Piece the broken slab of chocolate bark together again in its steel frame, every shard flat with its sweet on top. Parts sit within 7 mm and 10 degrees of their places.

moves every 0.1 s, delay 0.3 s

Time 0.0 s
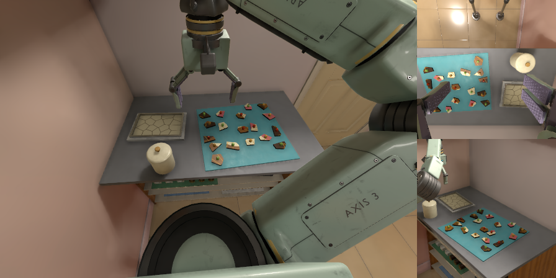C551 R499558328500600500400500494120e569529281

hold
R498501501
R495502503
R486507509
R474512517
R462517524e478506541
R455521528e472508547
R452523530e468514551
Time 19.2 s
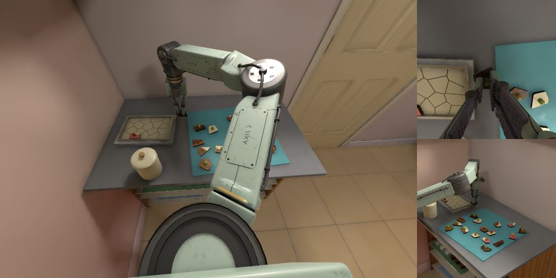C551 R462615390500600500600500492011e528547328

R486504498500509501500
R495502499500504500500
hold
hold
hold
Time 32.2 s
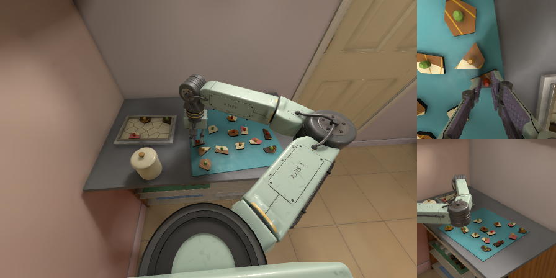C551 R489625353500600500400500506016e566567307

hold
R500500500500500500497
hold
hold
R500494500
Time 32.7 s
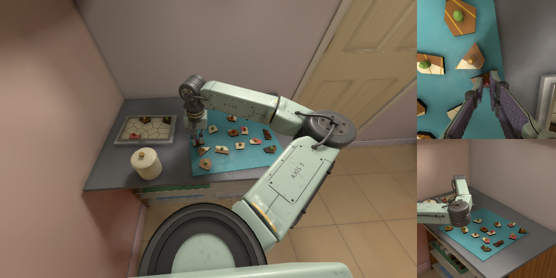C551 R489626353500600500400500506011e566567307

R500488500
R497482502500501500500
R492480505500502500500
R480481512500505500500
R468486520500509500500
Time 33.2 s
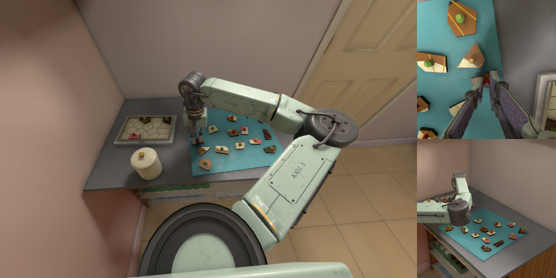C551 R488621353500600500400500507011e566564307

R458492527500512500500
R454498530500513500500
R451501530500514500500
R451503530501514500500
R457505527501512500500
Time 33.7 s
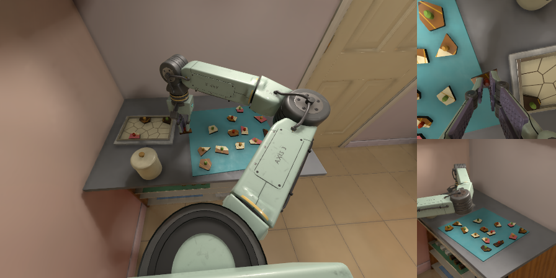C551 R470615365500600499403500524011e549559321

R464505523501510500500
R475505516501507500500
R488504508
R497502503501501501500
R499501501
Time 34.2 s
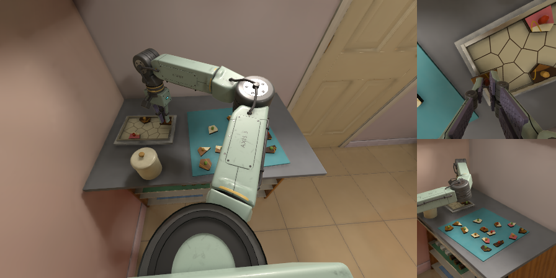C551 R449617378501600499410501543011e526560332

hold
hold
R500504500
R500507500
R500510500
R500510500
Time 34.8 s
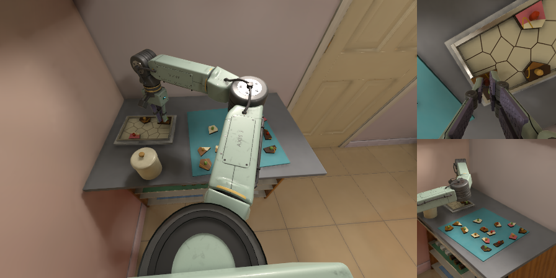C551 R448617379500600500410500544011e526560333

R500509500
R500507500
R500505500
R500504500
hold
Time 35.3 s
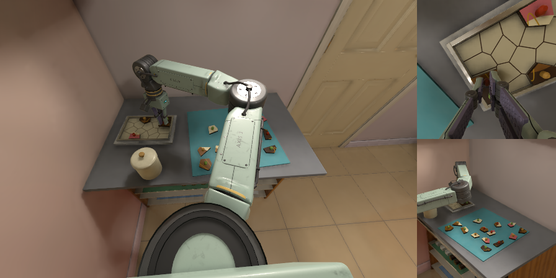C551 R448623379500600500410500544011e526563333

hold
R500501500500500500508
hold
hold
hold
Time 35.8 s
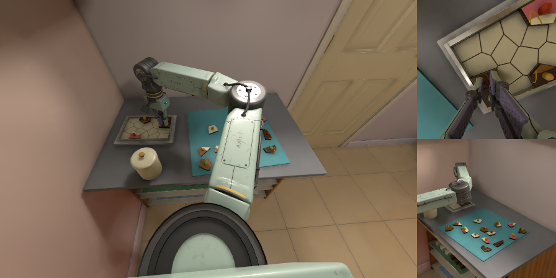C551 R448624379500600500410500544014e526563333

R500499500500500500490
R500495500
R501490500
R503485498500501500500
R507483494500502500511
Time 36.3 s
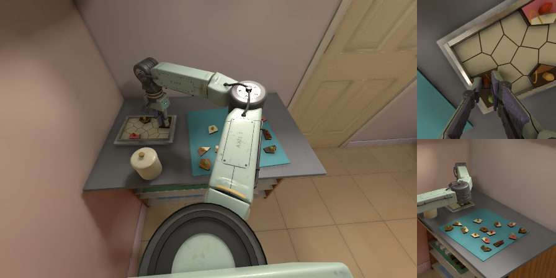C551 R448623379500600500410500544012e526563333

R517485486500503500500
R529488478500505500500e534497486
R539493471500506500500e543497480
R544499467499507500500e547498475
R546500465499508500500
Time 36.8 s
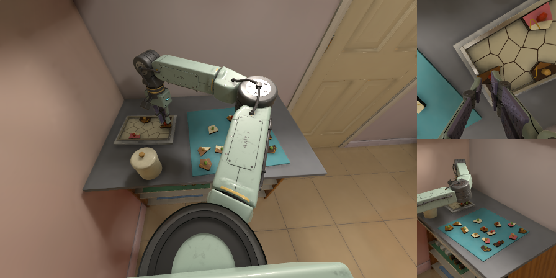C551 R455615373500600501413500549023e534559329

R546501464499508500500
R545503465499508500500
R545506466499507499500
R540508469499506499500
R534509474499506500500
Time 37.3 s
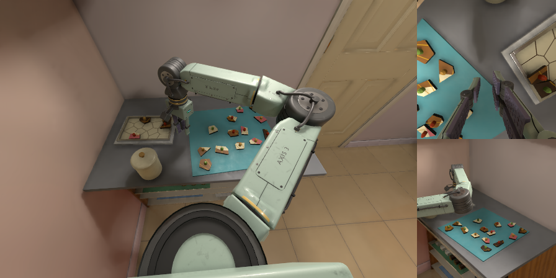C551 R480615354499600501420499561023e560558312

R522509483499504500500
R511507492499502500500
R504504496
hold
R500500500
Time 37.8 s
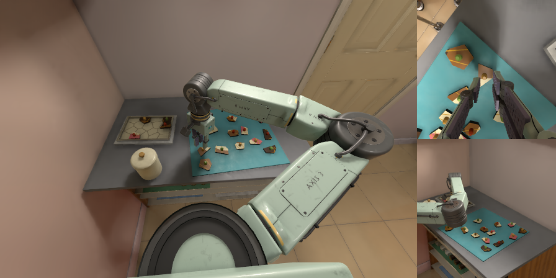C551 R494619342500600501426499567023e573561297

hold
R500501500
R500505500
R500509501
R500511500
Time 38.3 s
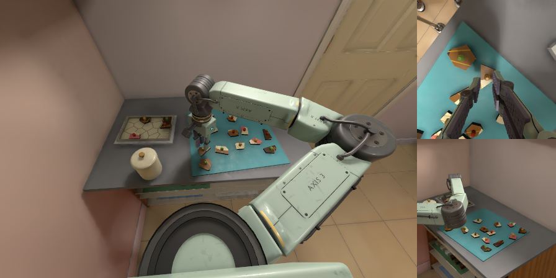C551 R495620342500600500426500567023e573561296

R500511500500500500496
R500509500
R500506500
hold
hold
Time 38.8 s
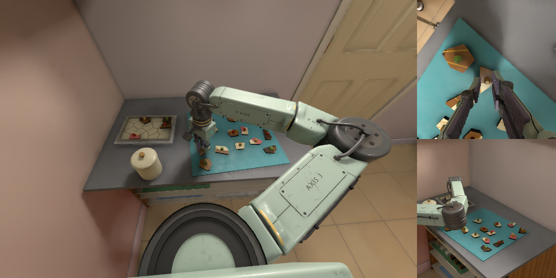C551 R495625342500600500426500567019e573563297

R500500500500500500490
hold
hold
hold
hold
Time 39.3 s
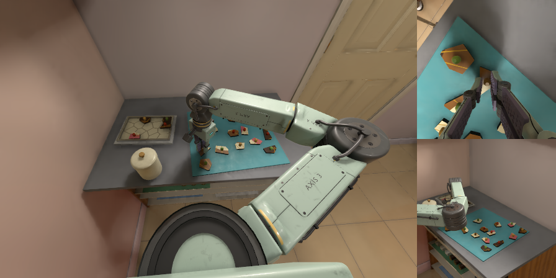C551 R495626342500600500426500567012e573564297

hold
R500494500
R499488500
R496482501500503500500
R490480504500508500500
R476481510500518500500
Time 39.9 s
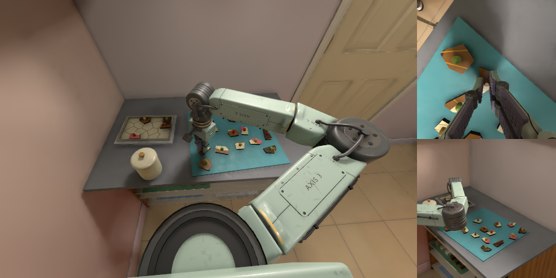C551 R495623342500600500426500567011e573562297

R461487516500529500500
R448493521500538500500
R441497524500544500500
R438500525500546500500
R439501524500546500500
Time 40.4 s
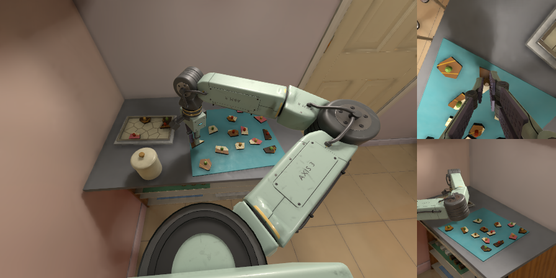C551 R482615347500600500453500588011e560554310

R438500524501547501500
R438500525501547501500
R438500526501546501500
R439501525501546500500
R438502525501547500500
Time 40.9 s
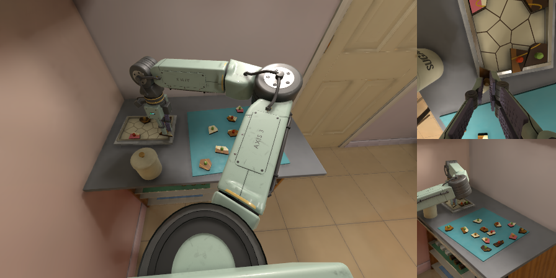C551 R448615361501600499537500593011e528548329

R439503525501546501500
R446504522502541501500
R455505519502534500500
R471505513501523500500
R486505507501512501500
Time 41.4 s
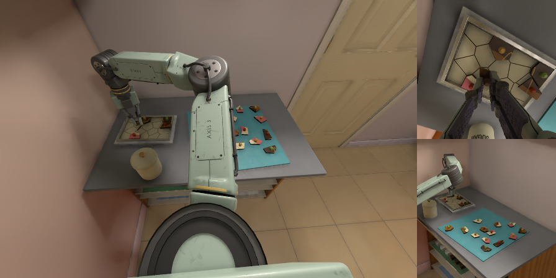C551 R415616375500600499595500532011e492550334

R496503504501505501500
hold
hold
hold
R500504501
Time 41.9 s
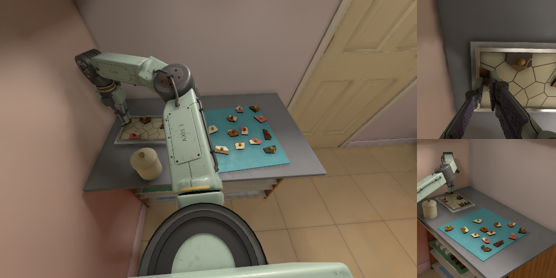C551 R403617379500600500600500502011e481553334

R500508501
R500510500
R500510500
R500509500
R500507500
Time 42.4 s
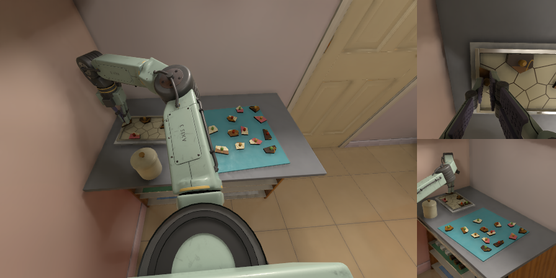C551 R403620380500600500600500503011e482554334

R500505500
R500504500
hold
hold
R500501500500500500508
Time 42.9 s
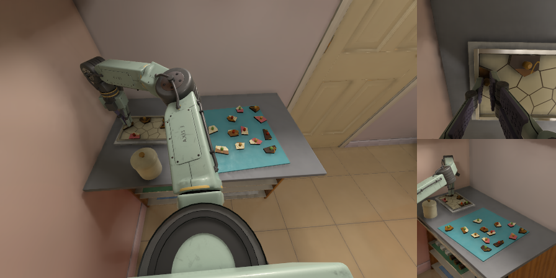C551 R403624380500600500600500503011e482556334

hold
hold
hold
R500497500500500500490
R500493500
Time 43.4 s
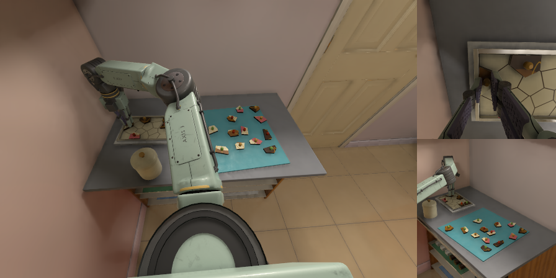C551 R403624380500600500600500503019e482556334

R502488500
R506483500
R516482499500498500514
R530486498500496500500
R545492498500495500500
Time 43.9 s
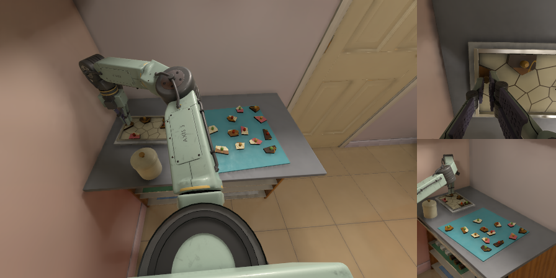C551 R405618380500600500600500503008e483553334

R554496497500494500500
R559499497499493500500
R560500497499493499500
R560501497499493499500
R561500496499493500500
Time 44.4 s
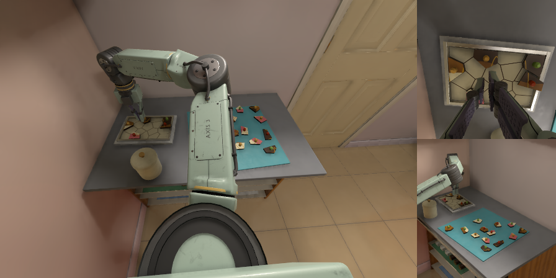C551 R432615378499600501599500514014e508547333

R562500496499493500500e554511486
R561500497500493499500e551514484
R560501497500492499500
R561500497499492499500
R560501497499493500500
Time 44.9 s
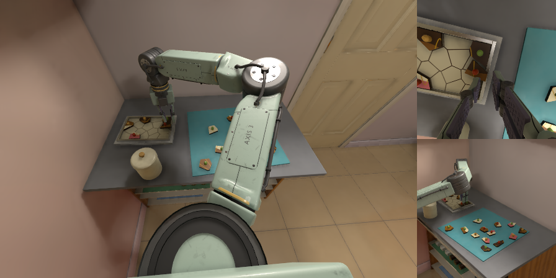C551 R462615376500600501597500526023e537548325

R559504497499493500500
R556507497500494500500
R548509497500495499500
R537509498499496499500
R522507499499497499500
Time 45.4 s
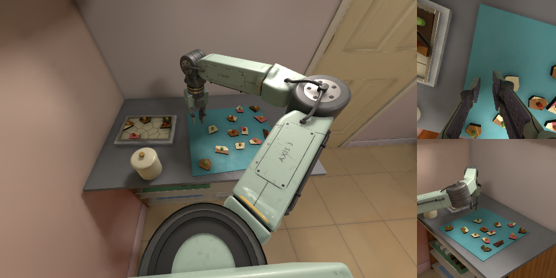C551 R494616374499600500592501539023e559550310

R509505500
R503502500
R501500500500500500500
R500500500
hold
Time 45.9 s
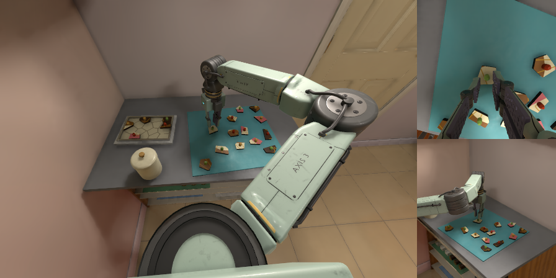C551 R505620373500600500590500543023e564552305

hold
R500505500
R500509500
R500512500
R499511500500500500496
R499509500
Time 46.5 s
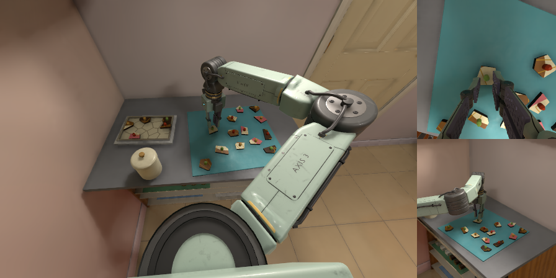C551 R505622373500600500590500543023e564553305

R500506500
hold
hold
R500500500500500500490
hold
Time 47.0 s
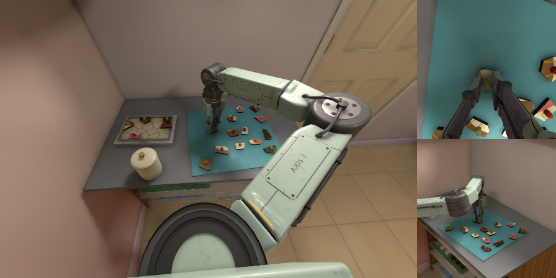C551 R505626373500600500590500543019e565555306

hold
hold
hold
hold
R500494500
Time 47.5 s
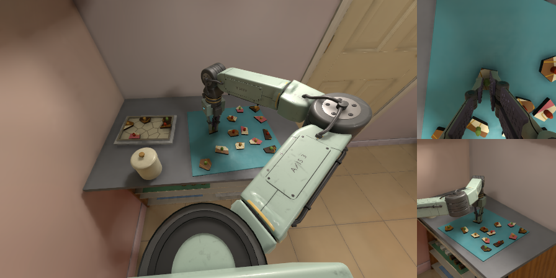C551 R505626373500600500590500543011e565555306

R499488500
R496482500501501500500
R490479500500503500500
R474481499500507500500
R458486499500512500500
R446493499500515500500
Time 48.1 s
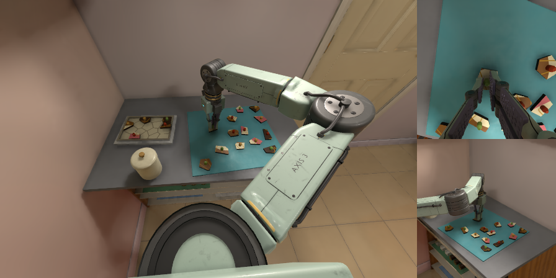C551 R504620373500600500591500542011e563551306

R438498499500517500500
R434500499500518500500
R435500499500518500500
R436500499500517501500
R435500499500517501500
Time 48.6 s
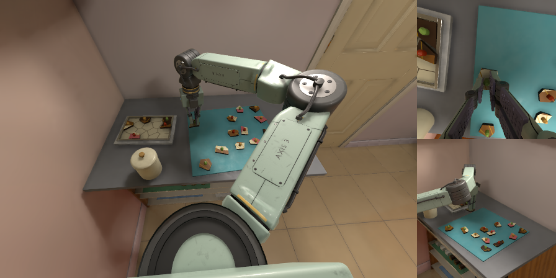C551 R477615373501600500598500517011e545546319

R436500499501518501500
R436500499501518500500
R436501499500518500500
R436502498500517501500
R441504499501516501500
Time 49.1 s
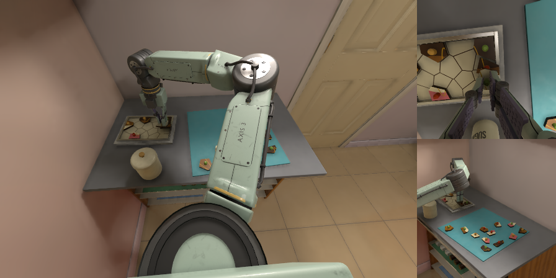C551 R441615372500600500599500484011e517545331

R452505499501513500500
R469505500501509501500
R485503500501505501500
R496501501
R499501500
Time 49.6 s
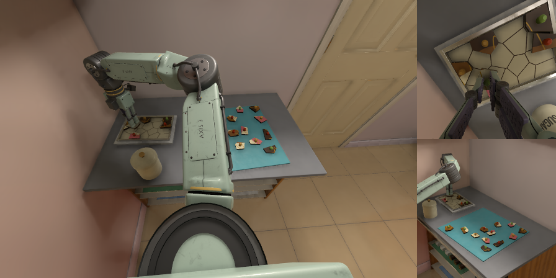C551 R411617372501600499590499457011e491549334

hold
hold
R500503500
R500507500
R500510500
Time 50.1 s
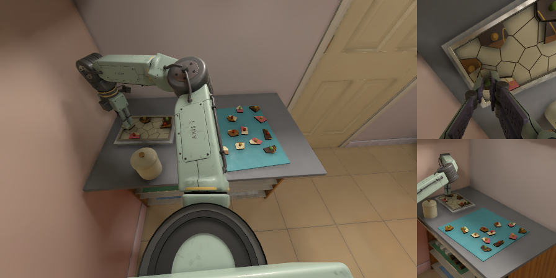C551 R408618372500600500589500454011e490549334

R500510500
R500509500
R500507500
R500505500
R500503500
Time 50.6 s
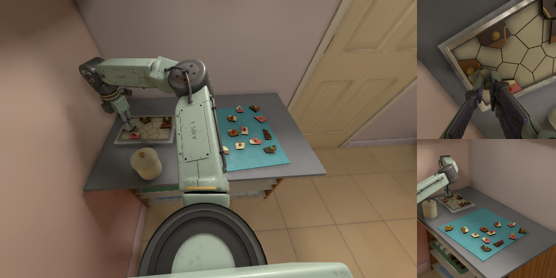C551 R408622372500600500589500454011e490551334

hold
R500501500
hold
hold
R500501500500500500508
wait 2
